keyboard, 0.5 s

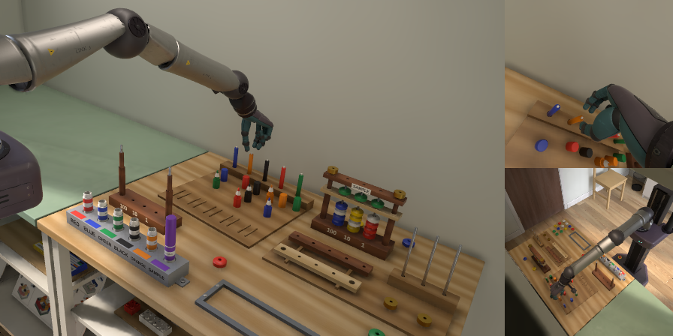R 54 490 1218, 0 100 0, 71 0 70, 25, tips 15 27 124, 24 67 126, 6 67 125, -10 40 66, -21 39 59. Base. Camera 616, 5 42 91, 99 -11 0

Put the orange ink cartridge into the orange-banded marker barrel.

> d1 f30 x16 thumb 0 8 0 index 0 -9 0 middle 0 -10 0
